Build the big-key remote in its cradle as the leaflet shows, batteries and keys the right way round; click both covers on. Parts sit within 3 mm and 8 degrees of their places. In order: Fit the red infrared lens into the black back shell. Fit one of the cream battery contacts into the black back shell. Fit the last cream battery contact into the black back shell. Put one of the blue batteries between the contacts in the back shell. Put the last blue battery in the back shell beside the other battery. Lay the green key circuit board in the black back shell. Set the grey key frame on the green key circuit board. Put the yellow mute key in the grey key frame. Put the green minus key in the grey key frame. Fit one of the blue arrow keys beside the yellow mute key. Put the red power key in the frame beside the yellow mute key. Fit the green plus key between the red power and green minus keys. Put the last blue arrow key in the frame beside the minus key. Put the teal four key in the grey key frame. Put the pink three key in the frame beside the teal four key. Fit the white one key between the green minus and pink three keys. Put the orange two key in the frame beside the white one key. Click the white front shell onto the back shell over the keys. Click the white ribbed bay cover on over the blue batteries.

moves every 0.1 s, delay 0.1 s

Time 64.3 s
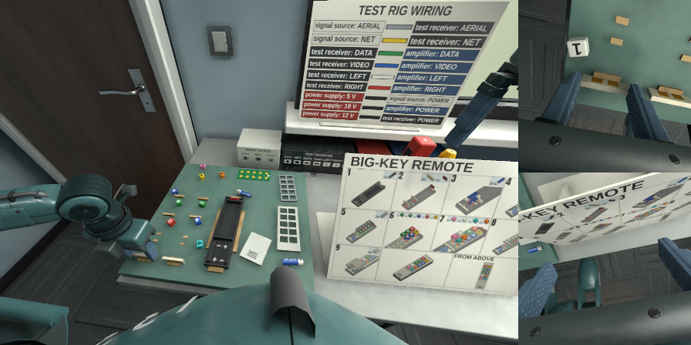C544 R588540308500600500599500487110e628516252 L430614299499600499599501488050e369539261

L500499500
L500492500500500500494
L500485500
L500485500
L502487500
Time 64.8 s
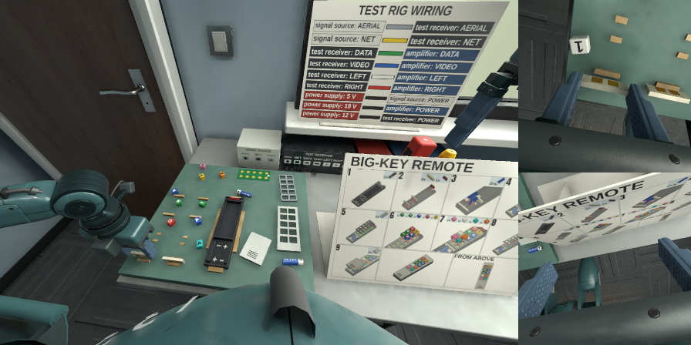C544 R588540307500600500599500487110e628516252 L430610299499600499599500488050e369539259

L513486499
L526486498
L539488499e517485546
L547491501
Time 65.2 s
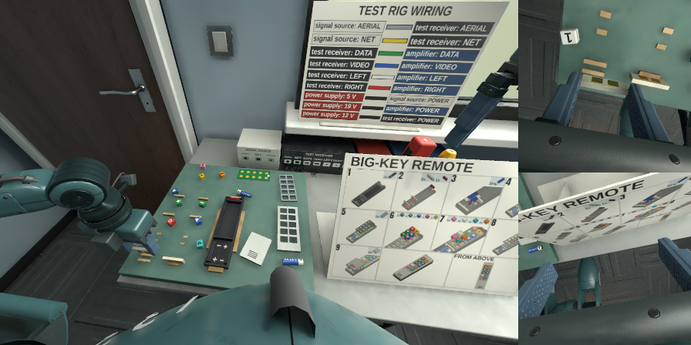C544 R588540308500600500599500487110e628516252 L438604298499600499599501488050e373535271

L550495498
L551500492
L550505491
L548509492
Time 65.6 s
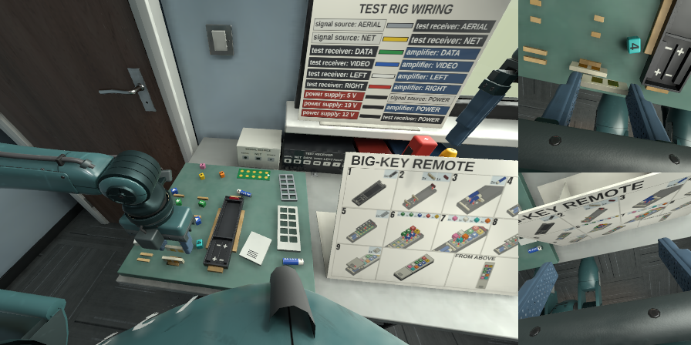C544 R588540308500600500599500487110e628515252 L457601297498600500599502488050e385530291

L539512494e542502535
L527512496
L513509499
hold
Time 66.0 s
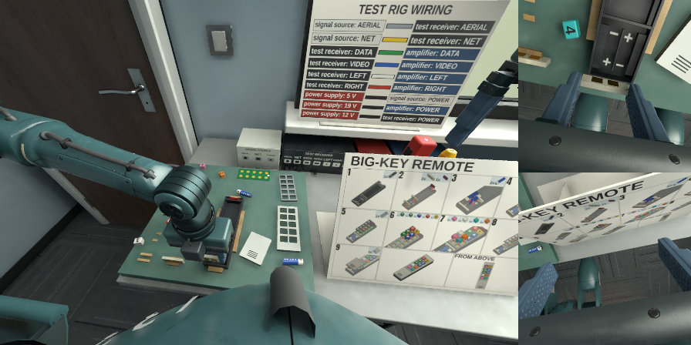C544 R588540308500600500599500487110e628515252 L474606295499600500599501488050e403530307

L500501500
hold
hold
hold
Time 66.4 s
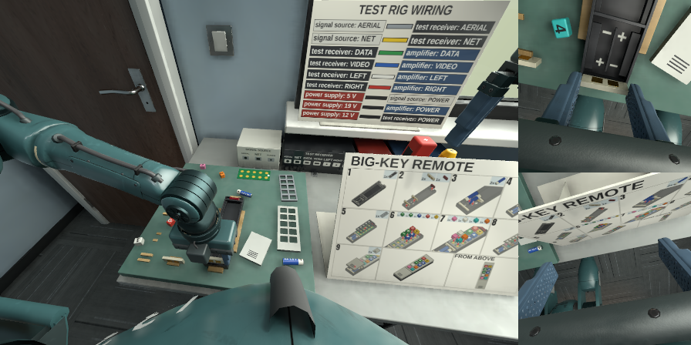C544 R588540307500600500599500487110e628515252 L475607295499600500599501488050e404531308

L500501501500501500500
L500503503
L500504503501501500500
L500503501
L500503500
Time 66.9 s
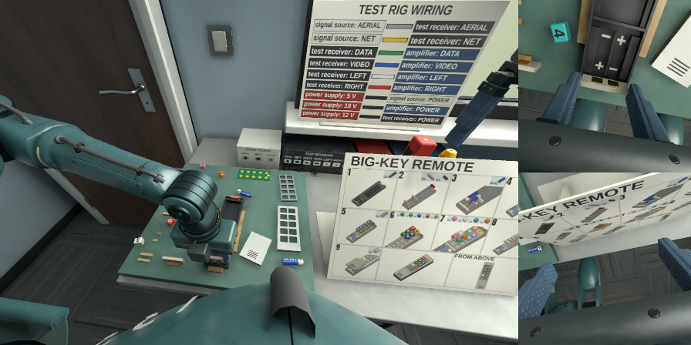C544 R588540307500600500599500487110e628515252 L475608295499600500599501487050e404532308

L500504500
L500503499
L500502498
L500502498
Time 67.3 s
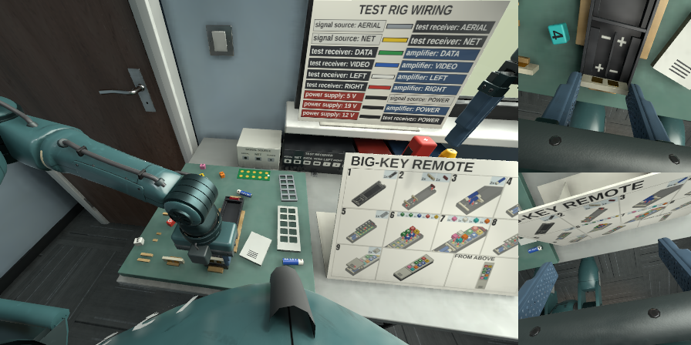C544 R588540307500600500599500487110e628515252 L475610295499600501599501487050e405533308

L500502499
L500503500
L500504501
L500504501
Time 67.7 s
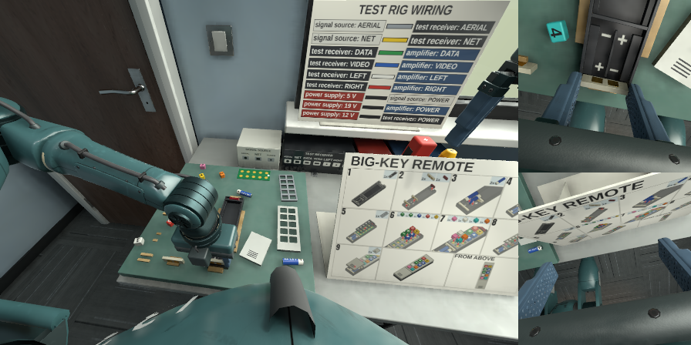C544 R588540307500600500599500487110e628515252 L475611295499600501599501487050e405534308

L500505500
L500504500
hold
L500500500
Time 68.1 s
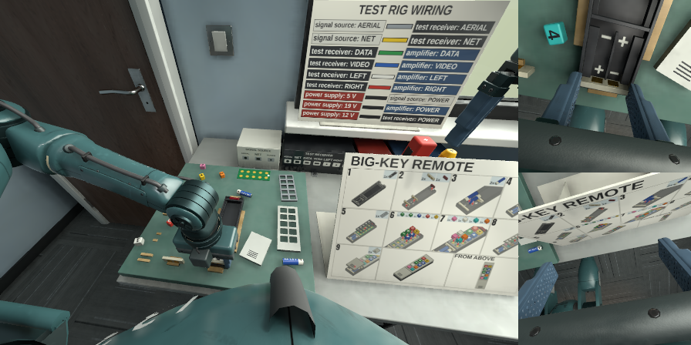C544 R588540307500600500599500487110e628515252 L475612295499600501599501487050e405534308

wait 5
L500500500500500500510
L499500500500500500506
hold
L500500500
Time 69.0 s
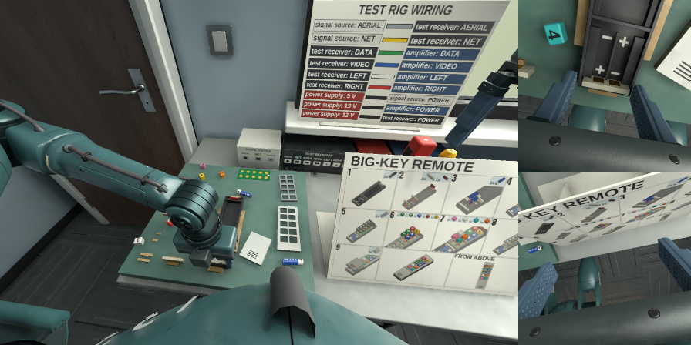C544 R588540307500600500599500487110e628515252 L475612295499600501599501487059e405534308

L500497500
L500490500
L493484500500500500503
L480482502
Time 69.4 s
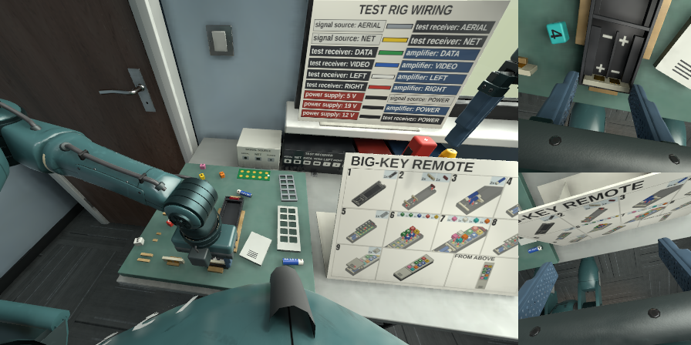C544 R588540307500600500599500487110e628515252 L474609295499600501599501487056e403532307

L465486504500499500500
L452494508
L452502507
L462508502
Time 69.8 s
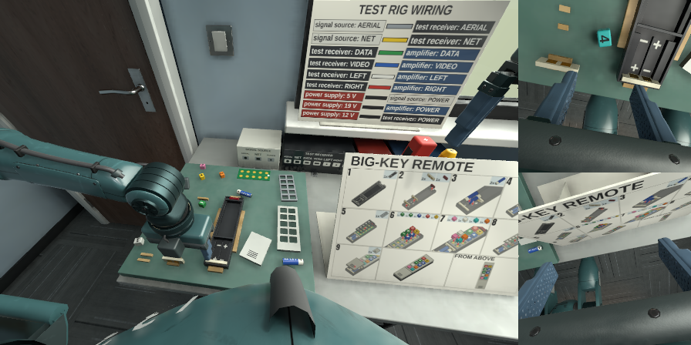C544 R588540307500600500599500487110e628516252 L460605297500600501599500488059e388531294

L476510498
L489506498
L496502500
hold
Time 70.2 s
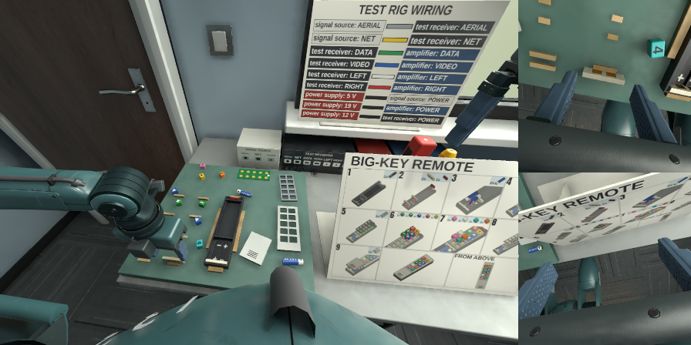C544 R588540308500600500599500487110e628516252 L449608297500600500599500488059e378535281

hold
hold
L500506500499499500500
L500511499
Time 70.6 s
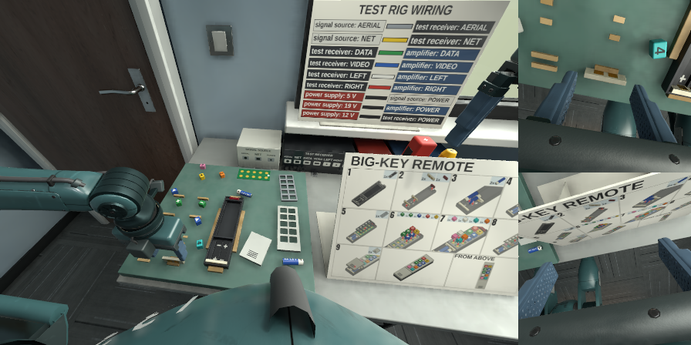C544 R588540308500600500599500487110e628515252 L449609297499600500599501488059e378535282

L500512499e503501504
L500510500
L500506501
L500504500
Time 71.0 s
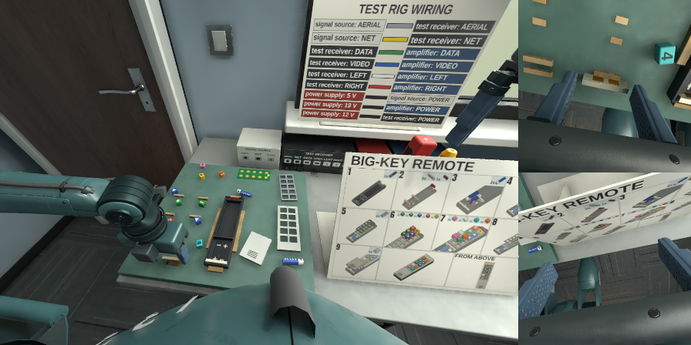C544 R588540307500600500599500487110e628515252 L448613297499600500599501489059e379535283

hold
hold
L500500500500500500487
hold
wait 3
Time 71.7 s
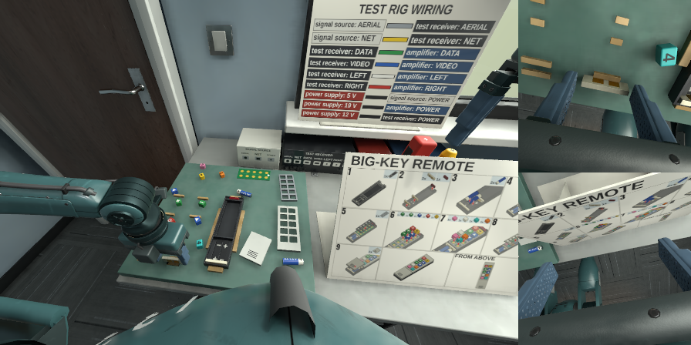C544 R588540308500600500599500487110e628515252 L449613297499600500599501489058e379536283

hold
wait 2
L500499500500500500493
L500492500500500500504
L500486500
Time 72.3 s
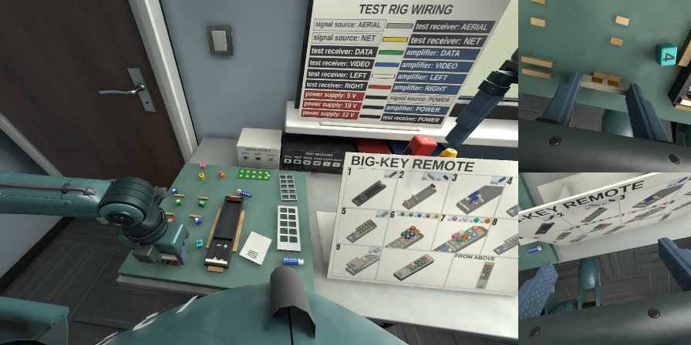C544 R588540307500600500599500487110e628515252 L448613297499600499599501489050e379536283

L501485502
L502487504
L511487506
L521487507
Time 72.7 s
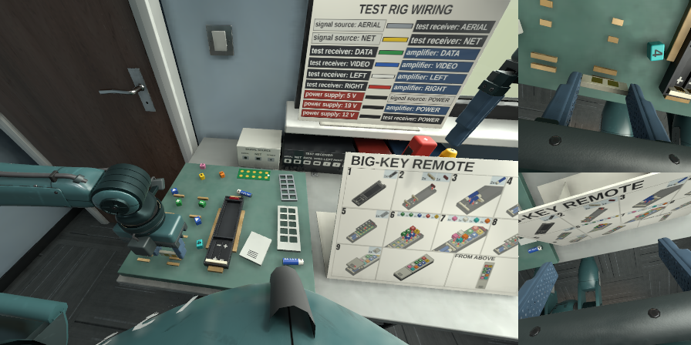C544 R588540308500600500599500487110e628515252 L449606298500600500599500489050e378534282

L532490511
L539494516500501500500e536488540
L542500518e540492539
L540505518e539498533
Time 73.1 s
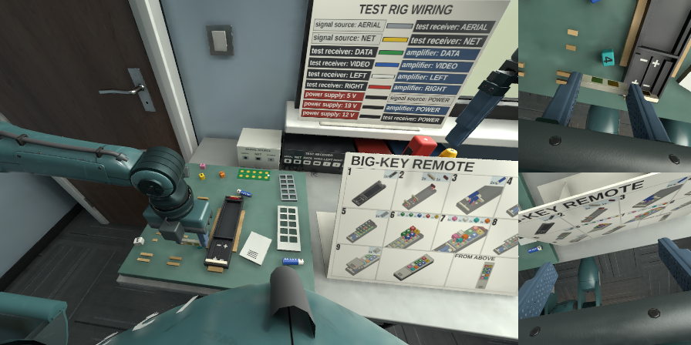C544 R588540307500600500599500487110e628515252 L464603304499600500599501488050e390529296

L532509514e532503524
L522511510e521505515
L511508505
L503504501
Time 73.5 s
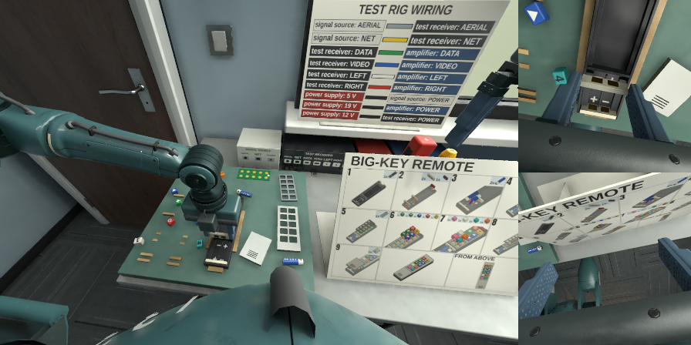C544 R588540307500600500599500487110e628515252 L476607309499600499599501488050e405530308

hold
hold
hold
L500501500
L500502499
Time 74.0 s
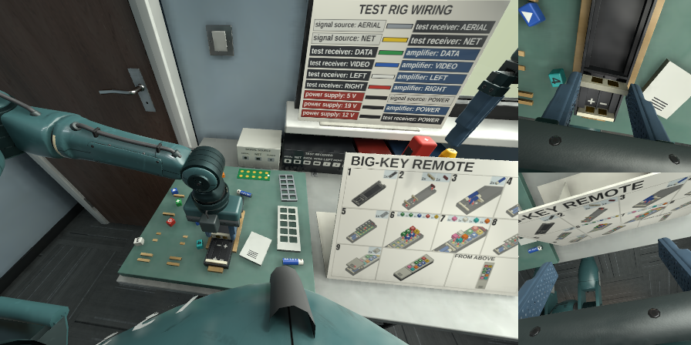C544 R588540308500600500599500487110e628515252 L477607309499600500599501488050e405531308

L500503498
L500503498
L500503499
L500504500
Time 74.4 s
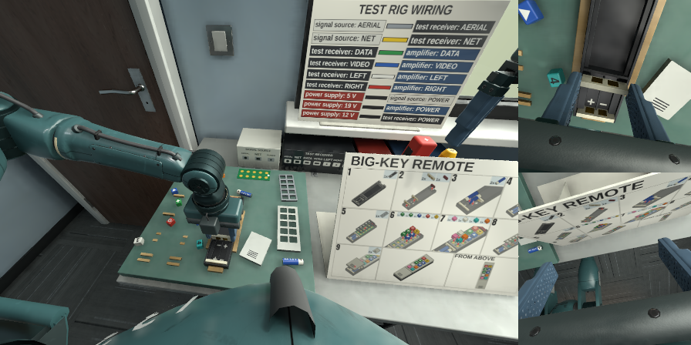C544 R588540308500600500599500487110e628515252 L477609309499600500599501488050e405531308

L500504501
L500502502
L500501502
L500502501
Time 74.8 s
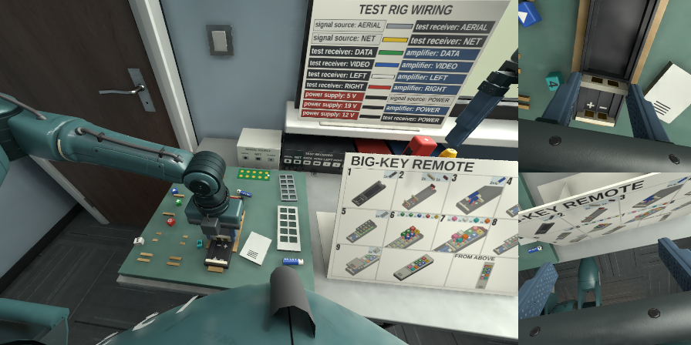C544 R588540307500600500599500487110e628515252 L477610309499600500599501488050e406532309

L500503500
L500504500
L500504500
L500505500
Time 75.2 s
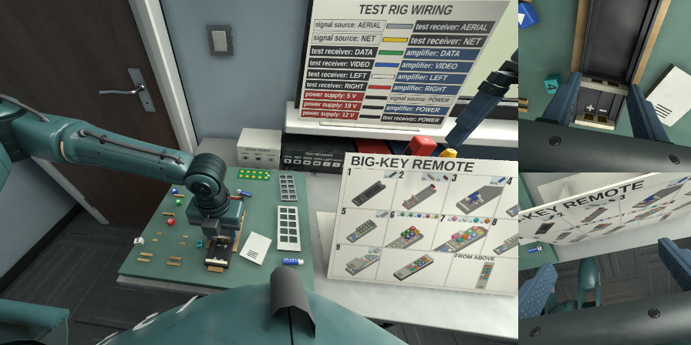C544 R588540307500600500599500487110e628515252 L477611309499600500599501488050e406533309

hold
L500502499
L500500500
hold
hold
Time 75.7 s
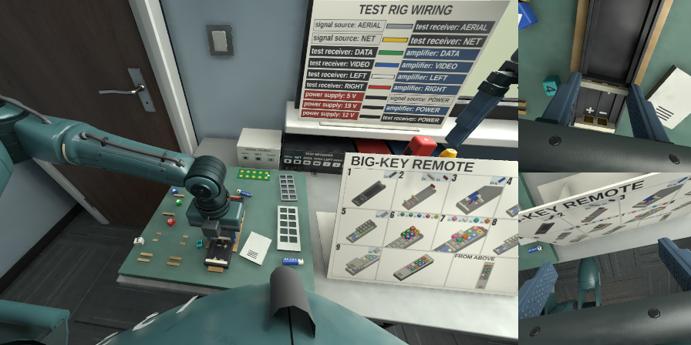C544 R588540308500600500599500487110e628515252 L477612309499600500599501488050e406533309

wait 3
L500500500500500500510
L500500500500500500506
hold
hold
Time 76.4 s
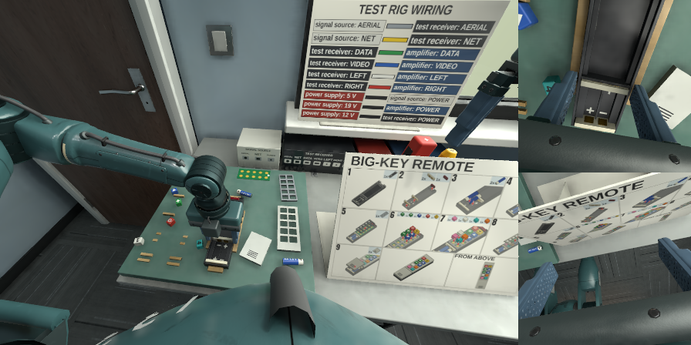C544 R588540307500600500599500487110e628515252 L477612309499600500599501488056e406533309

L500497500
L500490499
L501484504500496500467
L505483515500486500500
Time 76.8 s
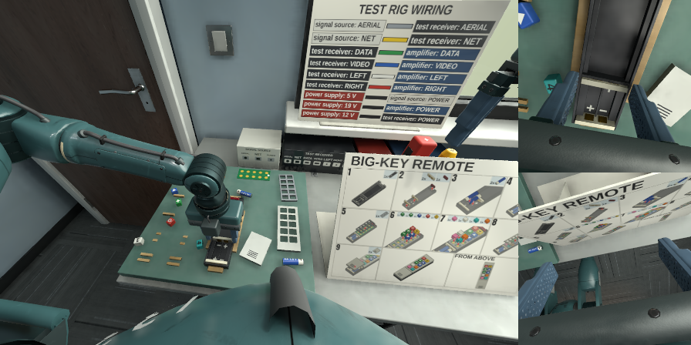C544 R588540307500600500599500487110e628515252 L477610309499600500599501488056e406532309

L510485526500475500500
L513489536500466500500
L515493542500460500500e519496509
L516497543500459500500
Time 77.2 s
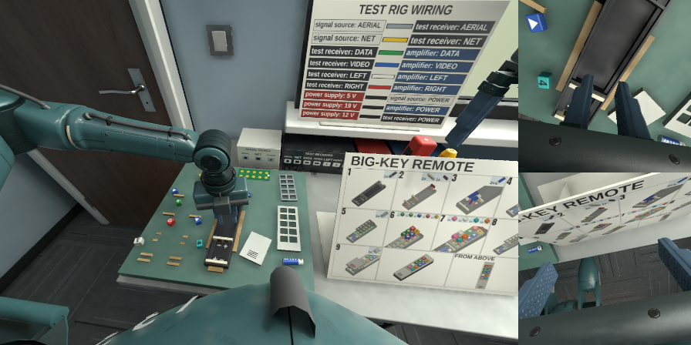C544 R588540308500600500599500487110e628515252 L481603322499600499595501530023e411530311

L516501545501458500500
L516506544501458500500
L514509540501462500500
L510511529501472500500e519505506
